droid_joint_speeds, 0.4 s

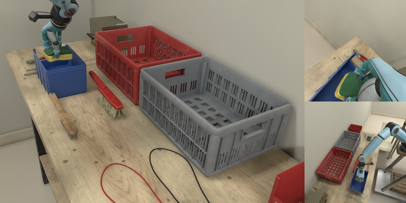R joints -34 46 14 88 41 34 -91, 630 477 149, 0 0 -100, -19 98 0, 46, tips 16 13 125, 21 75 126, 4 75 125, -13 71 122, -28 70 109. Torso joints 750. Camera 384 -654 601, 46 72 -51, 86 -51 5

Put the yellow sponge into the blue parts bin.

[0.09, 0.36, 0.15, -0.05, 0.01, -0.26, -0.21, 0.67, 0.000, 0.000, 0.000, 0.000, 0.000, 0.000, 0.000, 0.000, 0.000, 0.000, 0.000, 0.000, 0.000, 0.000, 0.000, 0.000]
